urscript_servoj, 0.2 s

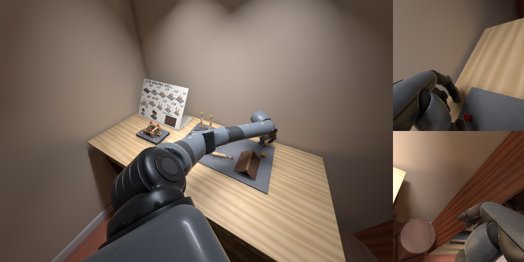R joints 38 75 -10 126 69 -93 48, 540 -275 1139, 0 0 -100, 100 0 0, 96, tips 17 -13 122, 29 106 123, 6 107 125, -18 107 121. L joints 46 43 -36 58 54 -50 8, 748 363 833, 0 0 -100, -100 10 0, 13, tips 17 -26 108, 26 -67 109, 6 -44 74, -13 -41 66. Torso joints 633. Base. Head 60 39. Camera 93 74 1399, 39 67 -63, 87 -50 0
servoj([0.6677, 1.3057, -0.1779, 2.1994, 1.2042, -1.6239, 0.8324]) # right
rq_move(0) # right
set_thumb([0.017, -0.013, 0.122]) # right
set_index([0.029, 0.106, 0.123]) # right
set_middle([0.006, 0.107, 0.125]) # right
set_ring([-0.018, 0.107, 0.121]) # right
servoj([0.8071, 0.7509, -0.6283, 1.0091, 0.9343, -0.8765, 0.1475]) # left
rq_move(219) # left
set_thumb([0.017, -0.026, 0.108]) # left
set_index([0.026, -0.067, 0.109]) # left
set_middle([0.006, -0.044, 0.074]) # left
set_ring([-0.013, -0.041, 0.066]) # left
set_torso([0.633])
set_base([0.000, 0.000, 0.0000])
set_head([1.0456, 0.6823])

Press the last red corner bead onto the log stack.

servoj([0.8021, 0.7245, -0.6370, 0.9645, 0.9314, -0.8382, 0.1306]) # left
set_thumb([0.017, -0.025, 0.108]) # left
set_index([0.026, -0.068, 0.109]) # left
set_base([0.000, 0.000, -0.0003])
